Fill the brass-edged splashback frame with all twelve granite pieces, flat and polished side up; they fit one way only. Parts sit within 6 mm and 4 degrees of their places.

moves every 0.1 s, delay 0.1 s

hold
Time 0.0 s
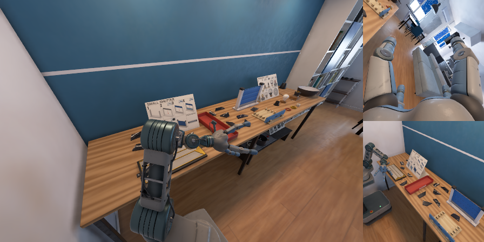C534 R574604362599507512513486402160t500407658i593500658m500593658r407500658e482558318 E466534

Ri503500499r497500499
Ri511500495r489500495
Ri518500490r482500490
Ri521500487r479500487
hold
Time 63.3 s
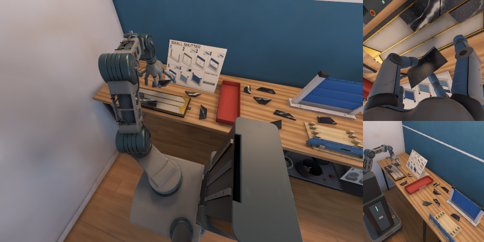C554 R455625423509599506508493599042t500470657i598500655m500531657r402500656e447556348 E426554

R456513516488511509500
R465513514491509507500
R468515512492508506500e484555534
R469522511493507505500
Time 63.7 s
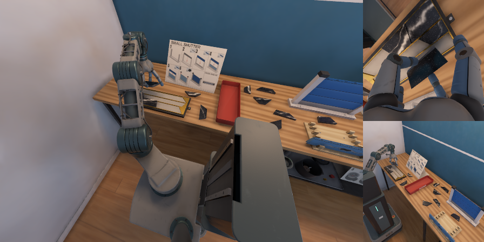C554 R437631429498599490523510597042t500470657i598500655m500531657r402500656e442575365 E426554

R473526511494507504500
R484523507496505502500
R493517503
R499509501
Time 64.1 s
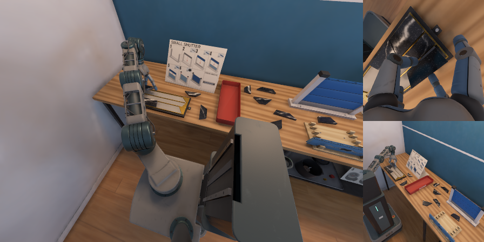C554 R428640431494598484529517594042t500470657i598500655m500531657r402500656e439588372 E426554

hold
hold
R501500500
hold
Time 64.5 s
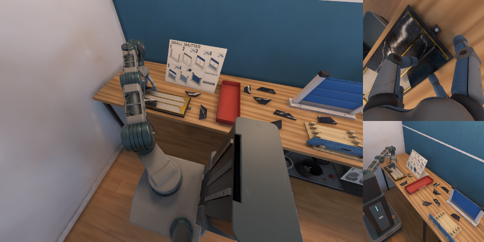C554 R428641432494599484529517594042t500470657i598500655m500531657r402500656e439589373 E426554

hold
hold
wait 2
R501499501t500507498i499500501m500488496r501500500
R502499502500501501500t500506498m500489496
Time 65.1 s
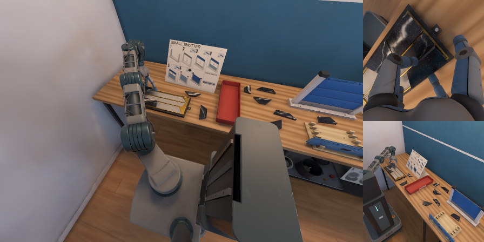C554 R428642432494599484529517594042t500470657i598500655m500531657r402500656e439589373 E426554

R503500502501501501500t500505499m500490497
R502501501m500491497r499500500
R501505500t500505499i501500499r498500499
R501508500i502500499r498500499
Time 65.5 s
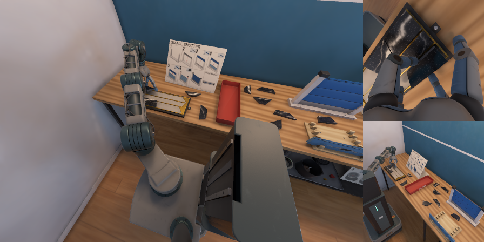C554 R429643432493599485529516594043t500469658i597500656m500531657r402500656e439590373 E426554

R501510500t500504498i503500498m500492497r497500498
R499508500i504500498
R500506500r497500499
R500503501i503500499r497500499
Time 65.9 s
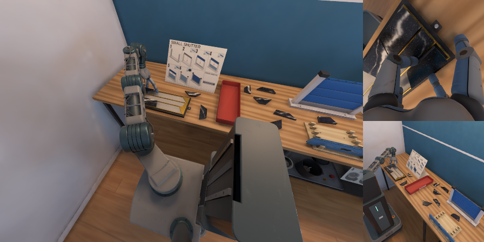C554 R429646432493599485529516594043t500469657i601500654m500531657r399500654e438593373 E426554

R499502502i502500499
R499502503r499500499
R499502503
R499503502t500503499m500495498
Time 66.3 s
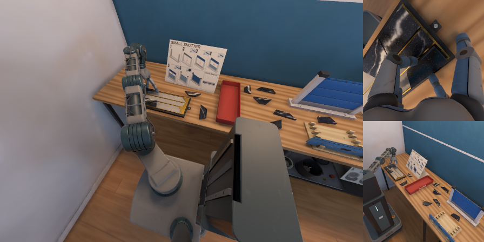C554 R429646433493599484529517594043t500468657i603500653m500530657r397500653e439594374 E426554

Rt500501500m500498500
Rt500499500m500501500
Rt500497500m500504500r500500501
Rt500496500m500504500
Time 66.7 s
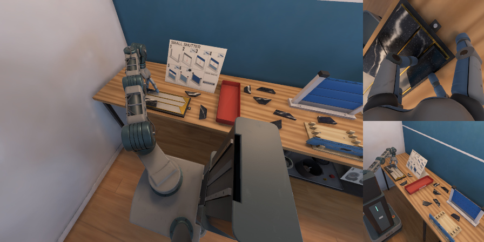C554 R429646433493599484529517594046t500467657i603500653m500532657r397500653e439594375 E426554

hold
hold
Rt500497501
hold
R499502500t500497501
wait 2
R499500500t500496502
R499497500
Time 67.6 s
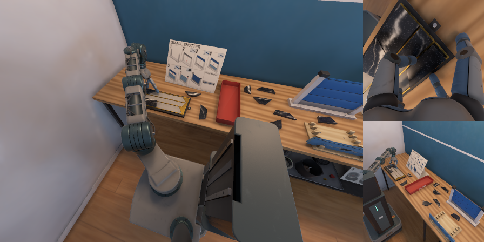C554 R429646434493599485529517594052t500464657i603500653m500535658r397500654e439594374 E426554

R499492500t500497501
R500489500t500501500i521500485m500499500r479500484
R502492499t500505498i519500487m500494498r481500486
R504497498501500500500t500506499i516500488m500496500r484500487
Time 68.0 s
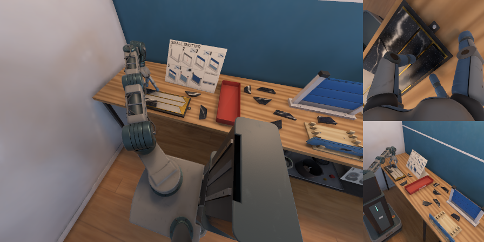C554 R429643433493599485529516594051t500463658i617500644m500533657r383500644e439591374 E426554

R506499498t500505500r493500494
R508499497502500499500t500504501i503500497m500497501
R511500496503500499500t500504500m500497500
R512500493503500498500t500505500m500495500
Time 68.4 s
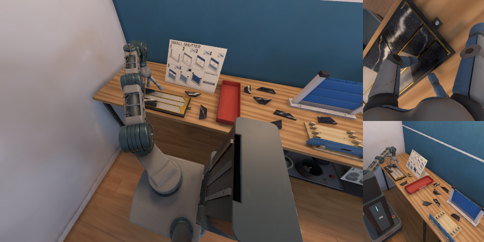C554 R432643432494599488529513595041t500469658i624500639m500529657r376500638e439589371 E426554

R514500493503500498500t500505500m500495500
R514500494503500498500t500505500m500495500
R513500494503500498500t500505500m500495500
R513500495503500498500t500502499m500497499r501500501
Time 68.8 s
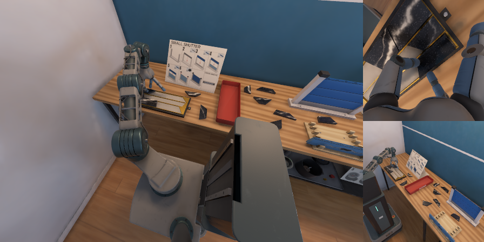C554 R438643430496600493530508595029t500476658i624500638m500524657r376500638e438587365 E426554

R514500494503500498500t500505498i494500505m500493497r505500504
R514500494503500498500t500505500i501500500m500496500r501500500
R513499494502500498500t500503501r499500499
R512500495502500498500t500504501m500497502
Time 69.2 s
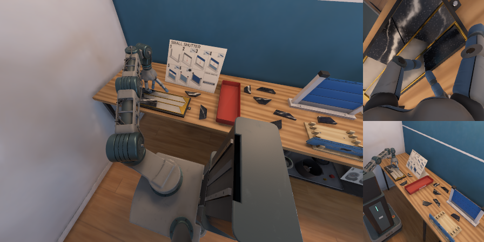C554 R444643427498600497530503595019t500481657i623500639m500519657r378500639e438586361 E426554

R511500496502500499500t500504501m500497501
R508500496502500499500t500505500m500495500
R506501498t500506500m500495500
R503504499t500506500m500495500
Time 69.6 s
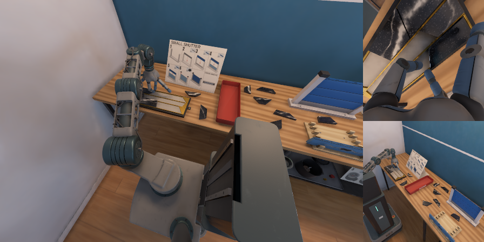C554 R448643426500600500530501595008t500487658i625500638m500514658r376500638e439587358 E426554

R501508500t500506500m500495500
R499511499t500506500m500495500
R499510499m500494500
R500508500t500503498i499500501m500495498r501500501
